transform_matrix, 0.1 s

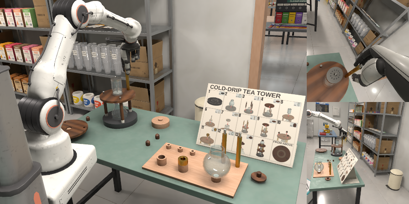R 790 -41 287, 6 4 -100, 92 40 7, 29, tips 21 42 176, 33 92 178, 9 92 178, -14 56 92, -30 55 84. Camera -640 -561 731, 89 24 -39, 23 -97 -5
matrix: -0.399 0.915 0.055 0.790 0.917 0.397 0.042 -0.041 0.016 0.067 -0.998 0.287; gripper: 0.029; thumb: 0.021 0.042 0.176; index: 0.033 0.092 0.178; middle: 0.009 0.092 0.178; ring: -0.014 0.056 0.092; little: -0.030 0.055 0.084

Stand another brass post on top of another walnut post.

matrix: -0.399 0.915 0.055 0.790 0.917 0.397 0.042 -0.041 0.016 0.067 -0.998 0.297; gripper: 0.035; thumb: 0.021 0.039 0.176; index: 0.033 0.095 0.178; middle: 0.009 0.095 0.178; little: -0.029 0.056 0.084
